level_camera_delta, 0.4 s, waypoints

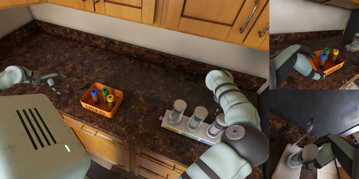R 391 602 339, 0 100 0, 68 0 -73, 54, tips 12 5 104, 17 72 105, 3 72 105. L -345 601 512, 65 66 -37, -50 1 -87, 56, tips 13 -5 104, 18 -74 105, 3 -73 105. Base. Camera 777, 1 77 64, 100 -1 0

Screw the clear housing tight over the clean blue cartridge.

R500501500500413501510t500496500i500506500m500505500 L500500500t500501500i500500500m500500500 B500500500
